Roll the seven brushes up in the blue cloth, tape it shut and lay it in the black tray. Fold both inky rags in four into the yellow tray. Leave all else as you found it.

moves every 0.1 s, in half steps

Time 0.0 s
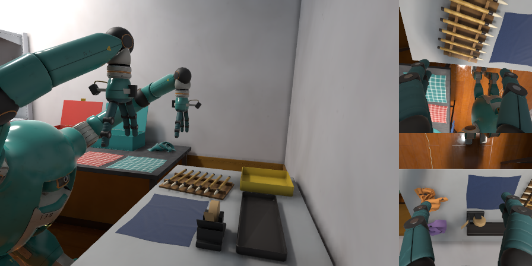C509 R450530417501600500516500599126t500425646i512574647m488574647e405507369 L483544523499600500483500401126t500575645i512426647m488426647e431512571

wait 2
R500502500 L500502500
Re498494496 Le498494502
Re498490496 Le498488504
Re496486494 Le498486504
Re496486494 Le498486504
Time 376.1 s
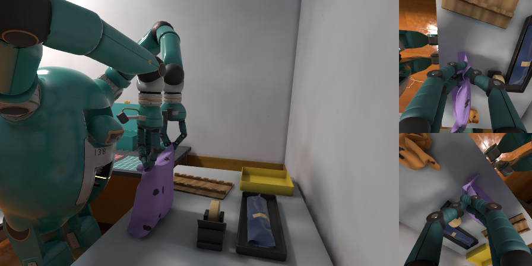C509 R469545414500600500442500581000t500496645i512499644m488507647e432473350 L479546465501600508599500483000t500505645i512495647m488498647e462444520

R465472488e467480488 L463468489
R467474488 L467472488
R468476485 L468474485
R470480485 L470478485
R475482483 L474478483
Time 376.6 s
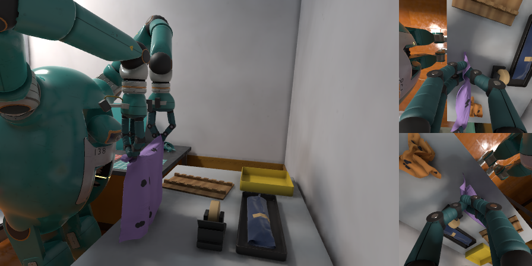C509 R460538410500600500442500581000t500496645i512499644m488507647e423469346 L470538461501600509599500483000t500505645i512495647m488498647e457439519

R478486484 L477482482
R480488485 L482486485
R485492486 L485490486
R488494489 L488494489
R491496490 L491494490
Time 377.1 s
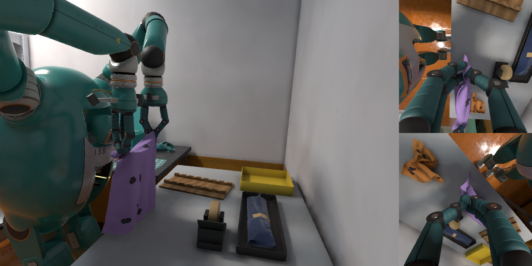C509 R455535407500600500442500581000t500496645i512499644m488507647e417469342 L465535457501600509599500483000t500505645i512495647m488498647e454438516

R494496494 L494496494
R496498495 L496498495
hold
hold
hold
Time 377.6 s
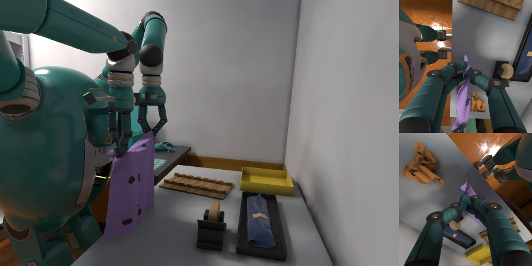C509 R454534405500600500442500581000t500496645i512499644m488507647e415470342 L464534456501600509599500483000t500505645i512495647m488498647e454437515

hold
hold
hold
hold
R500502500 L501502502
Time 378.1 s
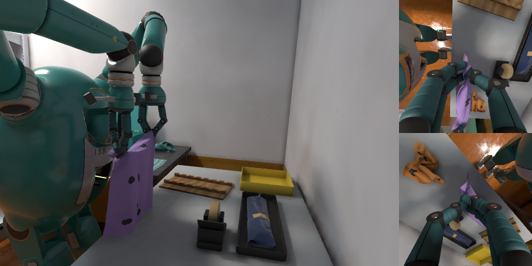C509 R454534405500600500442500581000t500496645i512499644m488507647e415470342 L464534456501600509599500483000t500505645i512495647m488498647e454437515

R501506502 L501506502
R501512504 L501510504
R502518506 L502516506e498500494
R502522506 L502520506
R503524508 L503522508
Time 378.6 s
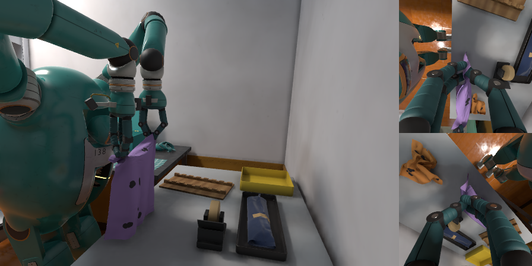C509 R455538406500600500442500581000t500496645i512499644m488507647e418471342 L464538457501600509599500483000t500505645i512495647m488498647e454438515

R506520513 L504518511
R506518517 L506518517
R507516521e524496515 L509514520
R508514525 L510512524
R511512526 L509512527
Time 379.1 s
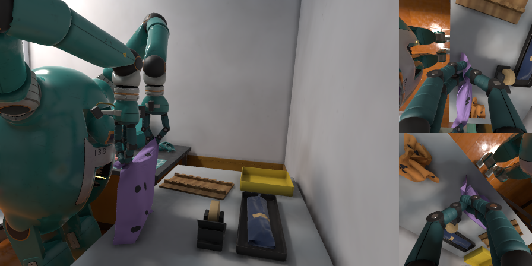C509 R457543411500600500442500581000t500496645i512499644m488507647e424471345 L466542462501600509599500483000t500505645i512495647m488498647e456439517

R511512526 L509512528
R513510525 L513510525
R513510525 L514510525
R514510523 L514510525
R518510522 L516510522
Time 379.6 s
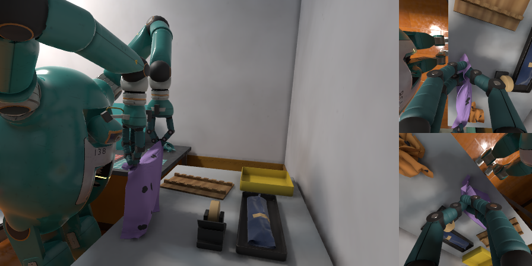C509 R460546418500600500442500581000t500496645i512499644m488507647e432472350 L469545469501600508599500483000t500505645i512495647m488498647e457440522

R518510522 L518512522
R518510522 L520512521
R517510520 L517510520
R516508516 L514508516
R510506511 L510506511
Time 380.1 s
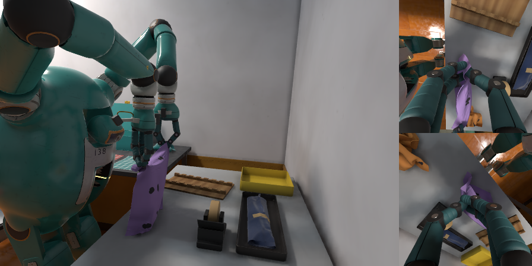C509 R465549424500600500442500581000t500496645i512499644m488507647e439473355 L474547474501600509599500483000t500505645i512495647m488498647e460442526

R506502506 L506504506
L503502503
hold
R500500500
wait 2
L504496499
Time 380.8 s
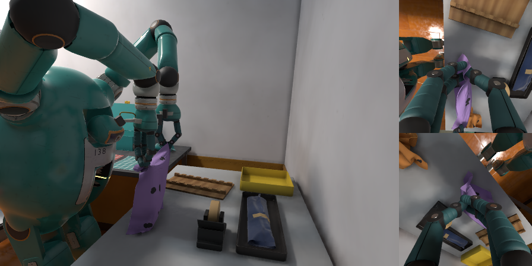C509 R465549424500600500442500581000t500496645i512499644m488507647e440473356 L475548475501600509599500483000t500505645i512495647m488498647e460442527

R502500499 L506490498
R504500499e499494503 L509484495
R506502498 L511478494
R506502500 L516476492
R508506499 L521478493
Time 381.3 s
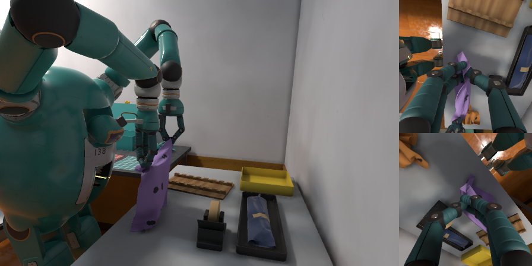C509 R467549424500600500442500581000t500496645i512499644m488507647e440473356 L478543474501600508599500483000t500505645i512495647m488498647e460442528

R514508498 L525488492
R517510494 L527500493
R519512494 L530510494
R522514495 L532516496
R524516496 L532522496
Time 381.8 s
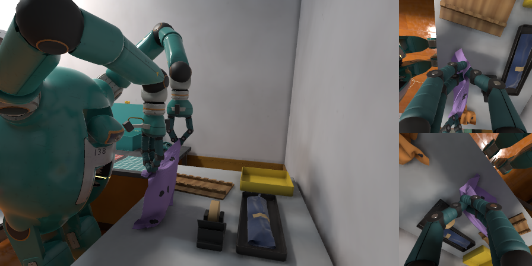C509 R472552423500600500442500581000t500496645i512499644m488507647e442475357 L486544472501600508599501483000t500505645i512495647m488498647e463445527

R526518496 L532524496
R525520494 L530526496
R525522494 L528526497
R526524496 L526528496
R526522496 L526530496
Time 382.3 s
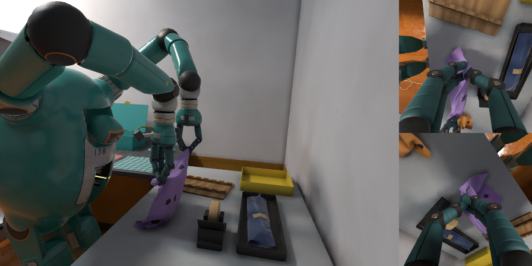C509 R479558422500600500442500581000t500496645i512499644m488507647e445479358 L494552471501600509599501483000t500505645i512495647m488498647e468451523

R526524496 L527530498
R526524496e511510509 L527530498
R526524496 L527530498
R526524496 L525530498
R526526496 L523532499
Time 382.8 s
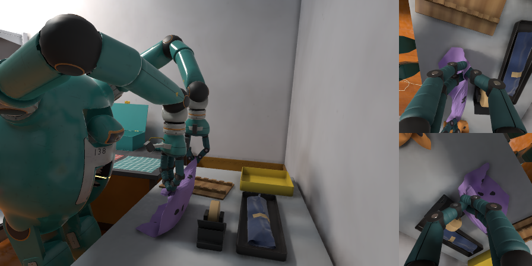C509 R486565421500600500442500581000t500496645i512499644m488507647e448483360 L501560470501600508599500483000t500505645i512495647m488498647e473457520

R526524496 L525532498
R524524496 L523532499
R522524497 L523532499500498500500
R522520497 L520528498
R520518496 L516524499
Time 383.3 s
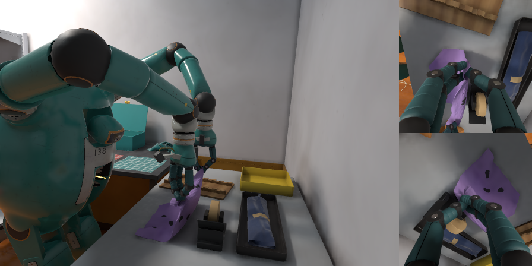C509 R492571420500600500442500581000t500496645i512499644m488507647e451488362 L506568469501600508599501484000t500505645i512495647m488498647e477464518

R512514498 L510516499
R508508499 L506512500
hold
L502502499
R500500500
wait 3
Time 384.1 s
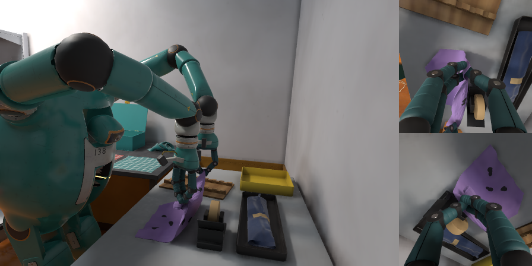C509 R494572419500600500442500581000t500496645i512499644m488507647e452489363 L508570469501600508599500484000t500505645i512495647m488498647e478467517

R496498501 L496496501
R494494500 L494492502e492486496
R490488501 L490484501e491482497
R486486502 L485478501
R480482504 L482472504
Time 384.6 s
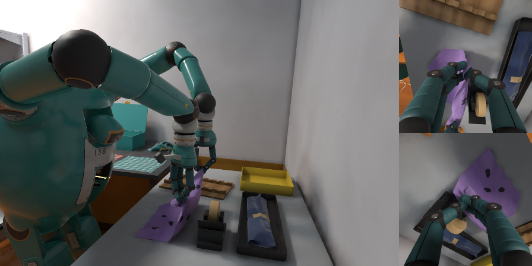C509 R492571420500600500442500581000t500496645i512499644m488507647e451488362 L506568469501600508599500484000t500505645i512495647m488498647e476463517

R477478506 L480466504
R474474504e490476495 L476462504
R472472505 L470458506
R471470507 L468458506
R470468510 L466458507
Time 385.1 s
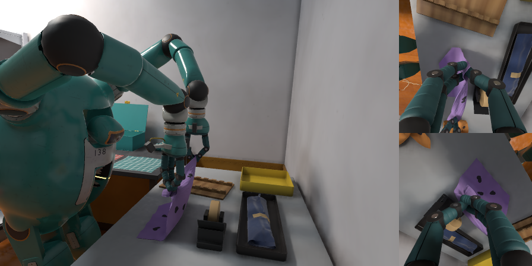C509 R485563421500600500442500581000t500496645i512499644m488507647e448482360 L499557471501600508599500484000t500505645i512495647m488498647e472455521

R469470508 L465462507
R472472509 L465464509
R472472509 L465464509
R472472511 L463464508
R474474511 L461466509
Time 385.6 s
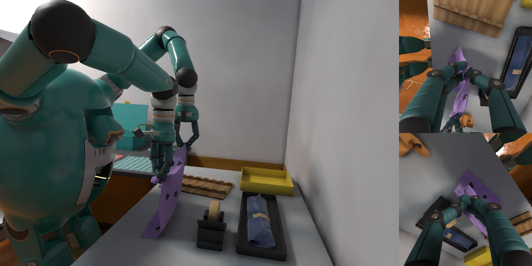C509 R477556424500600500442500581000t500496645i512499644m488507647e445478359 L489547473501600508599500484000t500505645i512495647m488498647e465447526

R474478511 L459468511
R476480510 L459470511500502500500
R478480509e493480504 L459470509
R480484509 L461472511e485490524
R482488510 L465476509e489494525
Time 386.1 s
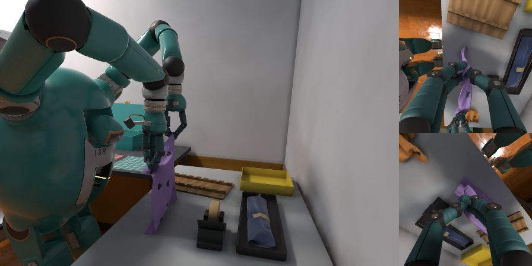C509 R471550427500600500442500581000t500496645i512499644m488507647e443473359 L478539476501600508599500483000t500505645i512495647m488498647e459441533

R486490509 L473482509e488492521
R489492506 L479486507e486490509
R491494503 L484490503e491494505
R494494502 L488492502e494496506
Le499500503
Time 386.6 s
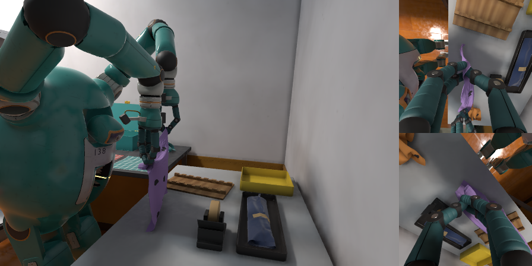C509 R468548428500600500442500581000t500496645i512499644m488507647e443471360 L473535478501600508599500483000t500505645i512495647m488498647e456439536

hold
L500498500
hold
hold
hold
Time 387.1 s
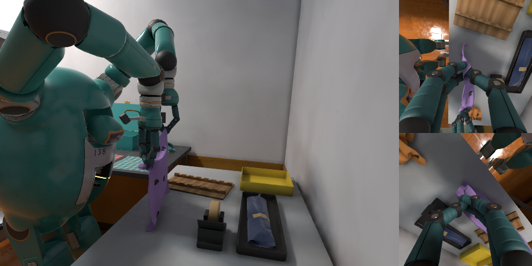C509 R468548428500600500442500581000t500496645i512499644m488507647e443472360 L472535478501600508599500483000t500505645i512495647m488498647e456439536

hold
hold
hold
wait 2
R503502497 L508500497
R508506493 L516502492
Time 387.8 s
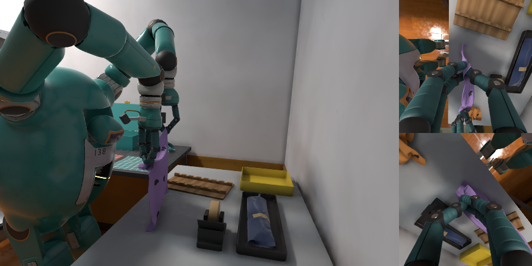C509 R468548428500600500442500581000t500496645i512499644m488507647e443472360 L473535477501600508599500483000t500505645i512495647m488498647e456439536

R515510489 L529504486
R522512484 L541506482
R527516481 L546510479
R529522478 L545518477
R530526477 L543526477
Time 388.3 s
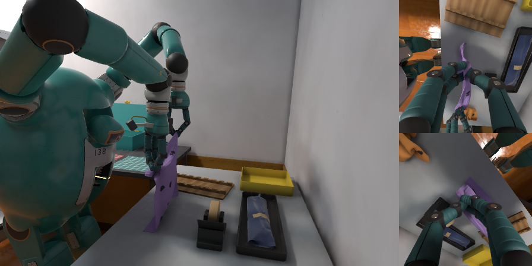C509 R474552424500600500442500581000t500496645i512499644m488507647e443475358 L483537472501600509599501483000t500505645i512495647m488498647e462444530

R531528479 L539532479
R531528479 L535532480
R527526481 L532532481
R520520485 L525524486
R513512489 L516516492
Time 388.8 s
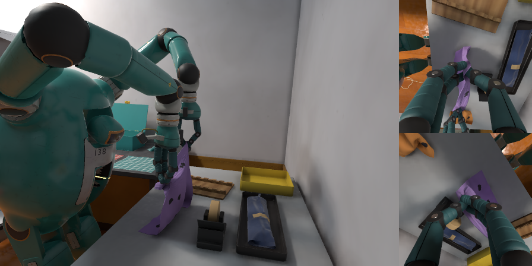C509 R481559419500600500442500581000t500496645i512499644m488507647e444480357 L492546467501600509599501483000t500505645i512495647m488498647e468450523

R505506496 L507506496
L502502499
hold
R500500500
hold
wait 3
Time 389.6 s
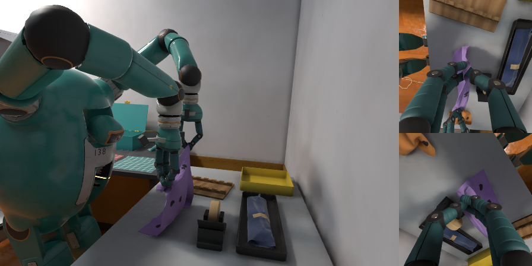C509 R482560418500600500442500581000t500496645i512499644m488507647e444481357 L493546467501600508599500483000t500505645i512495647m488498647e469451523

R498498501 L496498501500496500500
R497496503 L493494504500492500500
R492492507 L490492508500490500500
R488490508 L486488509500486500500
R484486509 L480484511500482500500
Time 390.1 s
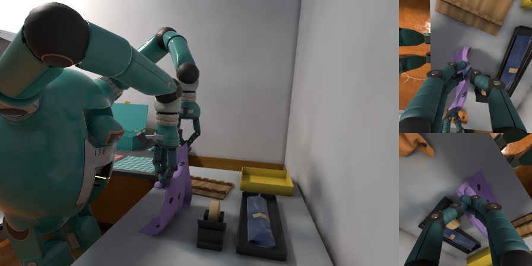C509 R480558420500600500442500581000t500496645i512499644m488507647e444480357 L491544468500600508600500493000t500505645i512495647m488498647e467449524

R483484512e496482506 L477482514500478500500
R479482513 L474480517500472500500
R478480516 L468478519500470500500
R476484516 L466480519501468502500
R476482516 L466480518501468502500e481478519
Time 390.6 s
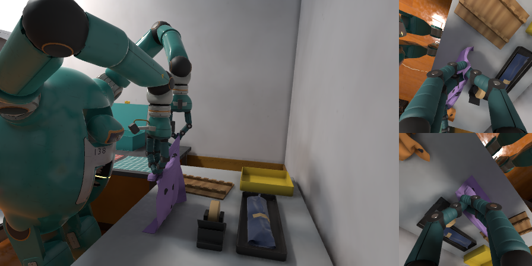C509 R474553424500600500442500581000t500496645i512499644m488508647e443476358 L483539473498600508598500520000t500505645i512495647m488498647e461443528

R476482516 L466482518500468500500e485490524
R478482516 L466482518500468500500e489494531
R477488514 L468486517500468500500e494500533
R482484514 L471484516500472500500e488494527
R484492509 L475492513501476502500e491496518
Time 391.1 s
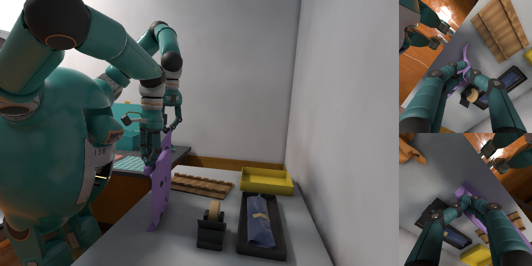C509 R468549428500600500442500581000t500496645i512499644m488508648e443473359 L474535477496600507589500546000t500505645i512495647m488498647e458441536

R488492508 L482492508500482500500e494498513
R491494505 L485496507500488500500e499502515
R495496504 L491496505500492500500e501504510
Le504506507
L500498500502498499500
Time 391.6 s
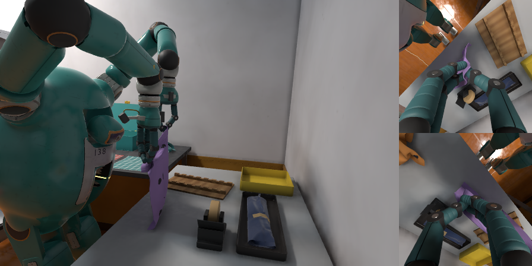C509 R467548429500600500442500581000t500497645i512499644m488508648e443472360 L471534478495600507585500553000t500505645i512495647m488498647e457441539

L501500502
hold
hold
hold
L500500500
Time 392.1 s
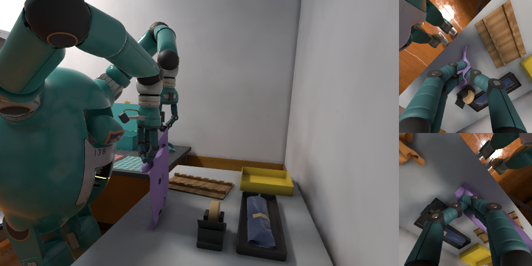C509 R467547429500600500442500581000t500497645i512499644m488508648e443472360 L471534479496600508584500554000t500505645i512495647m488498647e457441539

hold
hold
hold
hold
hold
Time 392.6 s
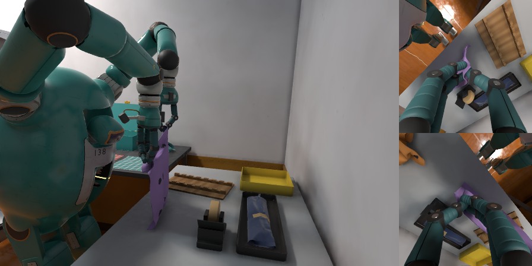C509 R467547429500600500442500581000t500497645i512499644m488508648e443472360 L471534478496600508584500554000t500505645i512495647m488498647e457441539

hold
R497498499 L500500500500502500500
R496494499 L499500498500506500500
R495490497 L499500496500510500500
R494488494 L499500496500514500500
R491484492 L498500494500518500500
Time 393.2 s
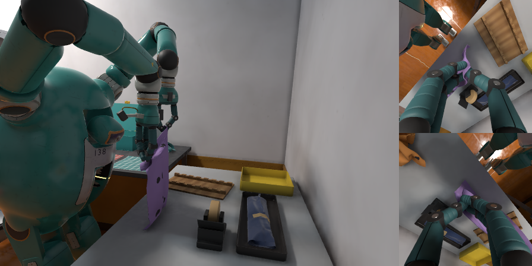C509 R466546428500600500442500581000t500497645i512499644m488508648e442471359 L471534478496600508588500547000t500505645i512495647m488498647e458442538

R489480491 L497500492500524500500
R487476492 L497500491500528500500
R485474492 L497502491500530500500
R487474492 L497502491500528500500
R489478491e481484494 L496500493500524500500
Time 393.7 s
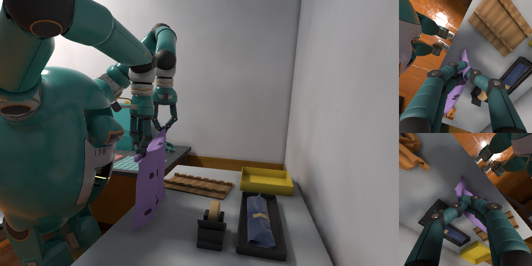C509 R462539426500600500442500581000t500497645i512499644m488508648e437468356 L470534475498600509597500524000t500505645i512495647m488498647e460443537

R489482493 L497500492500520500500
R492484496 L498500494500518500500
R495490497 L499502496500512500500
R497492497 L499500498500508500500
L499500498
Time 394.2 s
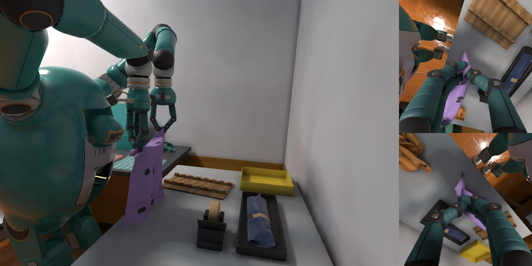C509 R460536425500600500442500581000t500497645i512499644m488508648e434466355 L470534474499600509599500510000t500505645i512495647m488498647e460444536

hold
hold
hold
hold
B498500500
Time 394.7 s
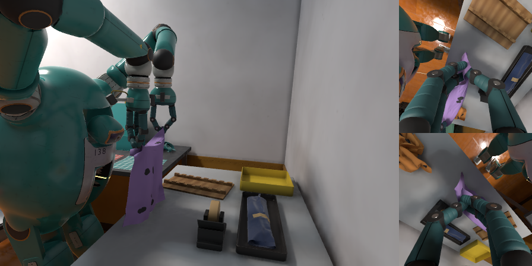C509 R460535425500600500442500581000t500497645i512499644m488508648e434466355 L469534474499600509600500510000t500505645i512495647m488498647e461444536

B487500500
B471500500
B456500500
B449500500
B450500500
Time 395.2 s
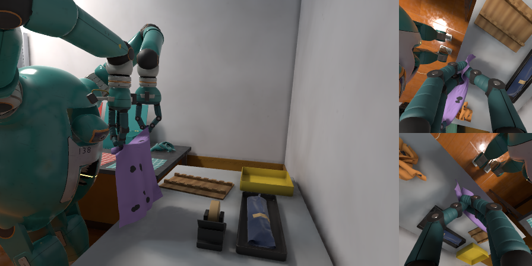C509 R444535428500600500442500581000t500497645i512499644m488508648e418466358 L453534477499600509600500510000t500505645i512495647m488498647e444443539

B459500500
B474500500
hold
hold
hold
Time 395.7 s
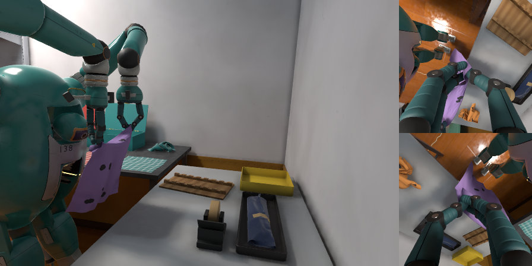C509 R431535430500600500442500581000t500497645i512499644m488508648e406466360 L441534479499600509600500510000t500505645i512495647m488498647e432444541

hold
hold
hold
hold
hold
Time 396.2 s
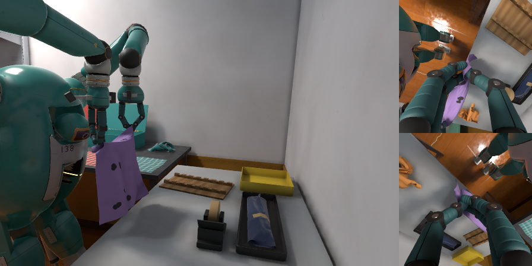C509 R432535429500600500442500581000t500497645i512499644m488508648e406466360 L441534479499600509600500510000t500505645i512495647m488498647e432444541

hold
hold
hold
hold
hold
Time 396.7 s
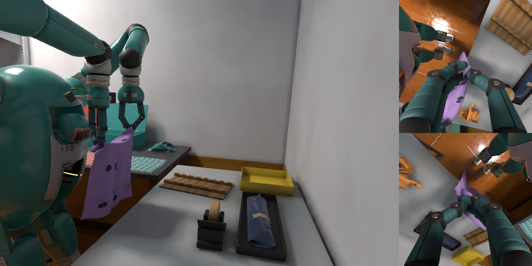C509 R432535429500600500442500581000t500497645i512499644m488508648e406466360 L441534479499600509600500510000t500505645i512495647m488498647e432444541

hold
hold
hold
hold
hold
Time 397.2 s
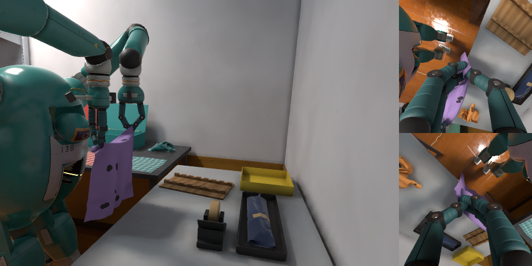C509 R432535429500600500442500581000t500497645i512499644m488508648e406466360 L441534479499600509600500510000t500505645i512495647m488498647e432444541

hold
hold
hold
hold
hold
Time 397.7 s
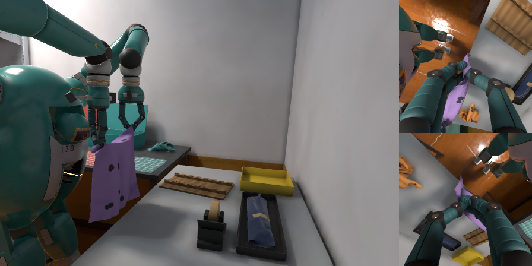C509 R432535429500600500442500581000t500497645i512499644m488508648e406466360 L441534479499600509600500510000t500505645i512495647m488498647e432444541

hold
hold
hold
hold
hold
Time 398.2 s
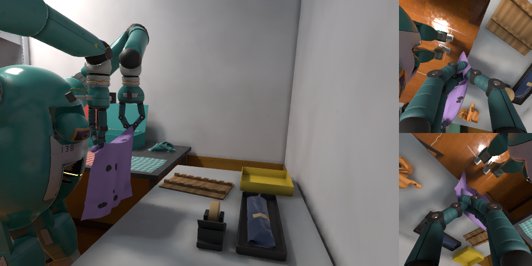C509 R432535429500600500442500581000t500497645i512499644m488508648e406466360 L441534479499600509600500510000t500505645i512495647m488498647e432444541

hold
hold
hold
hold
hold
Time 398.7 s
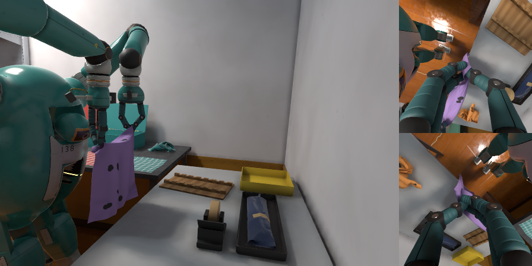C509 R432535429500600500442500581000t500497645i512499644m488508648e406466360 L441534479499600509600500510000t500505645i512495647m488498647e432444541

hold
hold
hold
hold
hold
